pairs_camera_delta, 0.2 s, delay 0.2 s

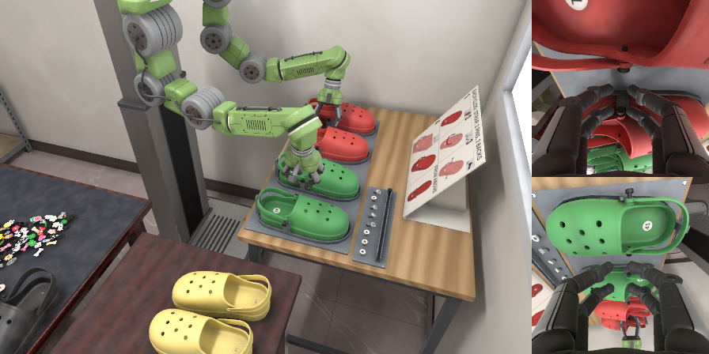R 108 4 1121, 10 51 85, -93 -26 26, 18, tips 18 -17 146, 18 17 146, -18 18 147, -18 -18 147. L 229 -195 1497, -10 90 42, 95 22 -24, 18, tips 18 17 147, 18 -17 147, -18 -17 147, -18 18 147. Base. Camera 898, -3 -75 -66

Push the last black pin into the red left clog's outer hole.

R: position x=+0 y=+0 z=+0 grip=+1 thumb thumb_x=+0 thumb_y=+0 thumb_z=+0 index index_x=+0 index_y=-1 index_z=+0 middle middle_x=+0 middle_y=+1 middle_z=+0 | L: position x=-1 y=-25 z=-22 grip=-1 thumb thumb_x=+0 thumb_y=+0 thumb_z=+0 index index_x=+0 index_y=+0 index_z=+0 middle middle_x=+0 middle_y=+0 middle_z=+0 ring ring_x=+0 ring_y=+0 ring_z=+0
